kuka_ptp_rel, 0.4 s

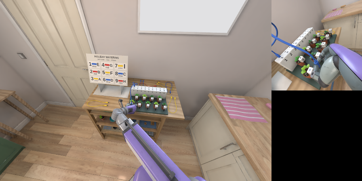R joints -57 84 31 -59 -73 164, 526 402 1031, 76 38 -54, 36 -92 -15, 0, tips 18 36 104, 19 58 104, 7 32 69, -8 28 64, -17 31 56. Torso joints 700. Base. Head 18 43. Camera 34 199 1686, 70 23 -68, 31 -95 0

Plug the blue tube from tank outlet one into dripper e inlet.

PTP_REL {A1 2.67, A2 -1.55, A3 47.7, A4 -0.80, A5 1.95, A6 -1.79}
GRIP(0.5)
